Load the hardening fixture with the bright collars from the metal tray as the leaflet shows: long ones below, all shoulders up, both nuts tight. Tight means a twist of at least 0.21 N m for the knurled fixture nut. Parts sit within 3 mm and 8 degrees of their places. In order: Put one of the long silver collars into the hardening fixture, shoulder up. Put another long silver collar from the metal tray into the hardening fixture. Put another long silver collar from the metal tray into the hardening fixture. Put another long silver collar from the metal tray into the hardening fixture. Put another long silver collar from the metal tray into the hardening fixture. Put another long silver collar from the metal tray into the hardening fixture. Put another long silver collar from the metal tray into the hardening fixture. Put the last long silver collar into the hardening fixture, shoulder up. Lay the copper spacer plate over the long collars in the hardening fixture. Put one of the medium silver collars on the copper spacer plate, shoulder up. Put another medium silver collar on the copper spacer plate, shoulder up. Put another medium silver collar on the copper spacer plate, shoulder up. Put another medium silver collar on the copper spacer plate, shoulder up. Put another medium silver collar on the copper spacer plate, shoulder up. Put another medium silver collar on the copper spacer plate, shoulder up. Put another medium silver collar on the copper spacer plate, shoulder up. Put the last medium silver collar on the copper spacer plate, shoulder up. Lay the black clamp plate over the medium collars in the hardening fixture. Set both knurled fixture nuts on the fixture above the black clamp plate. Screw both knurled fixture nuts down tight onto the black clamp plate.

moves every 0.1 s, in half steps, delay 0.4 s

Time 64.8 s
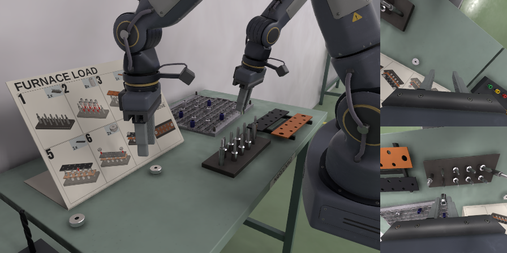C523 R542575458483598512441500419016e602461470 L479570385500600500487500401044e536461364

hold
hold
R501500501
hold
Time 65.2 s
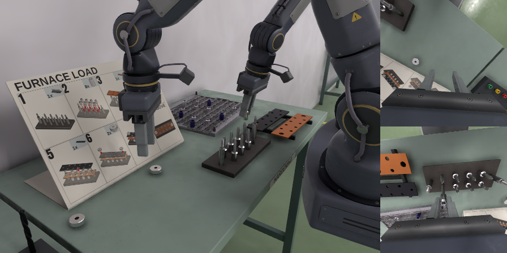C523 R543578457483598512441500419016e600461469 L479570385500600500487500401044e536461364

R501510501e487506507
R501520501e480510506
R503528500
R503534500
R503548500
R501562501
R501556501
